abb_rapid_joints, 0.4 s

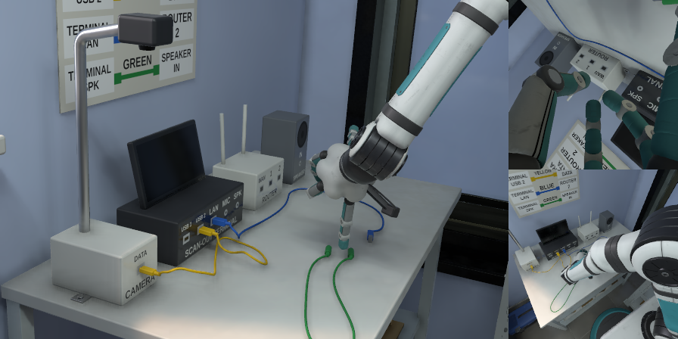R joints -29 25 125 -82 58 65, 565 42 980, 56 -66 -51, 81 57 15, 22, tips 0 -19 147, 109 -35 133, 11 16 146, -11 16 147, -110 -35 132. Torso joints 669. Camera 128 1145 1376, 45 -84 -30, -87 -49 5
MoveAbsJ [-29.4,24.7,125.5,-82.4,58.5,65.0], vmax, fine, tool0;
g_MoveTo 22.0;
Set_thumb [0.0,-18.8,146.9];
Set_index [108.7,-35.1,133.0];
Set_middle [10.8,15.8,146.4];
Set_ring [-11.2,15.5,146.9];
Set_little [-110.2,-35.5,131.7];
Set_torso [669.0];

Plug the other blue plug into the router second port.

MoveAbsJ [-26.1,23.1,121.2,-67.5,56.8,79.5], vmax, fine, tool0;
g_MoveTo 22.4;
Set_thumb [0.0,-19.0,147.3];
Set_index [112.5,-36.3,129.2];
Set_middle [10.8,15.9,146.4];
Set_ring [-11.2,15.8,147.0];
Set_little [-114.1,-37.1,127.5];
